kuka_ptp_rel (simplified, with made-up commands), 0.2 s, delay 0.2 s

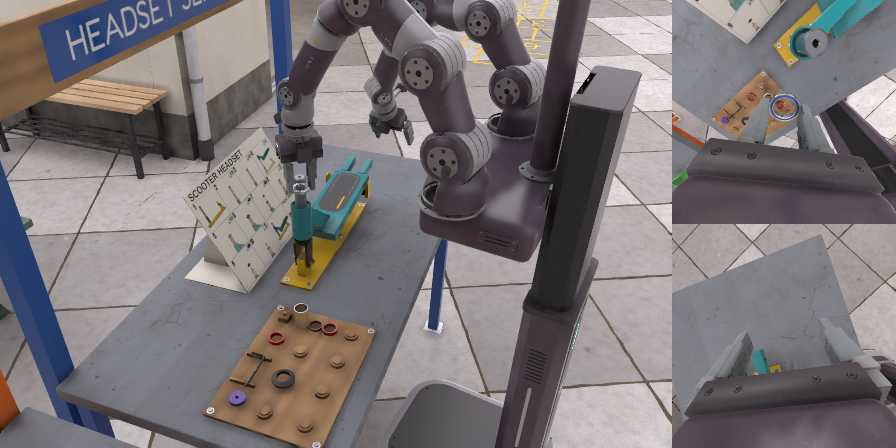R joints 10 35 44 78 -66 35 -41, 451 -376 212, 2 -54 -84, -100 -2 0, 94. L joints -4 22 18 107 0 32 145, 426 164 320, 1 0 -100, -64 -77 -1, 40. Torso joints 832. Base. Camera -263 1145 1008, 43 -71 -55, -86 -51 -1

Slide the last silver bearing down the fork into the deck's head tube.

R: PTP_REL {A1 -0.01, A2 -0.05, A3 0.04, A4 0.04, A5 -0.04, A6 0.00, A7 0.06}
L: PTP_REL {A1 -2.86, A2 3.63, A3 -1.23, A4 -4.67, A5 -0.47, A6 2.56, A7 2.93}
L: GRIP(29.5)
